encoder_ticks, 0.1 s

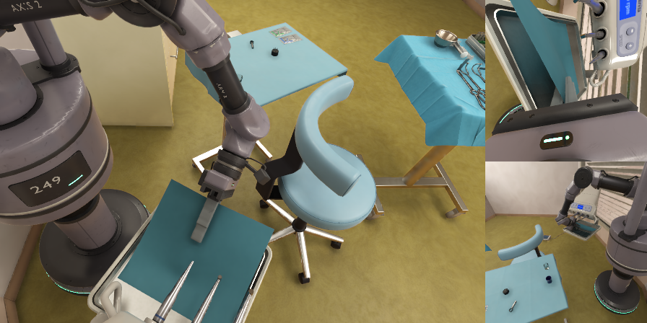R joints -45 67 87 -75 80 42, 459 157 67, 27 -76 -60, 20 -56 80, 2. Torso joints 124. Camera 653 9 665, -36 48 -80, 70 70 11
1539,2808,3035,1198,2955,2523,2,124

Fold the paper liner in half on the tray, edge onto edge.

1550,2716,3086,1295,2872,2490,0,124
